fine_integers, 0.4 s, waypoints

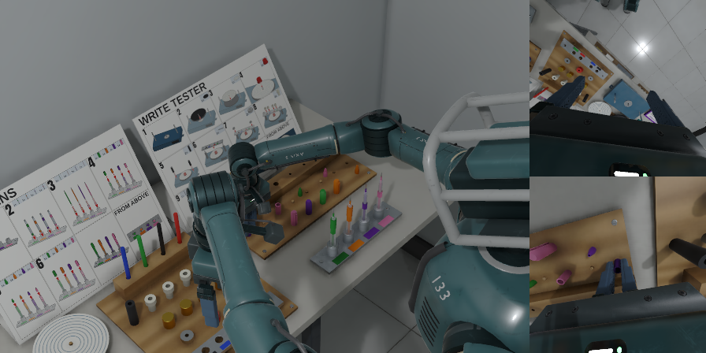R 563 -324 881, 0 0 -100, 50 87 0, 12. L 452 110 1203, 0 0 -100, 0 100 0, 110. Base. Camera 144 819 2134, 23 -71 -67, -96 -27 -4
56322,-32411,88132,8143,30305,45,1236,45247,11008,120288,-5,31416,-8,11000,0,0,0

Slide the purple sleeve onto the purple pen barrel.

49949,-34572,96945,8155,30301,47,36,45268,11028,120312,-4,31416,-7,11000,2,3,1
